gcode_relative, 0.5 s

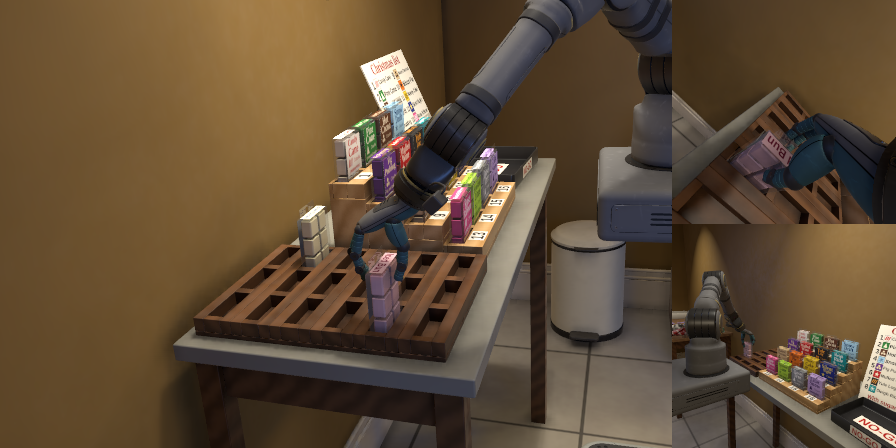R 452 396 881, 0 0 -100, 100 -3 0, 34, tips 12 16 105, 18 62 105, 4 63 105. Base. Camera 177 1244 1259, 35 -88 -32, -94 -34 -10

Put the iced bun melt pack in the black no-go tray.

G91 G1 X0.0 Y0.0 Z0.0 A0.0 B0.0 C0.0 S6.9
M100 (thumb) 0.5 8.4 -0.9
M100 (index) 0.0 -7.9 -0.3
M100 (middle) 0.0 -6.7 -0.4
